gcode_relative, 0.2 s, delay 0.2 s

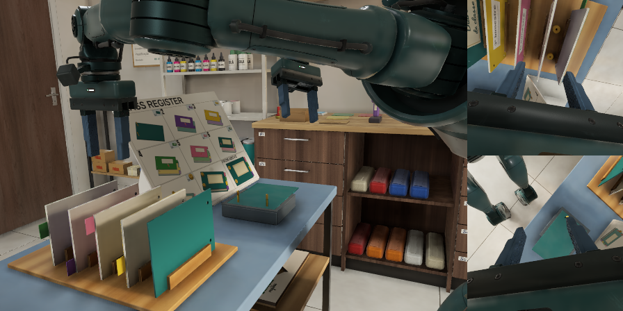R 374 38 225, -37 36 -86, 36 90 23, 64. L 501 436 193, 0 1 -100, 95 30 1, 61. Base. Camera -121 743 322, 69 -69 -22, -71 -70 -3

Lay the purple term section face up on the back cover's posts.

T1 G91 G1 X13.8 Y29.5 Z-8.6 A8.1 B13.1 C-8.3 S64.0
T2 G91 G1 X-0.7 Y0.2 Z-5.6 A0.0 B0.0 C0.0 S27.7
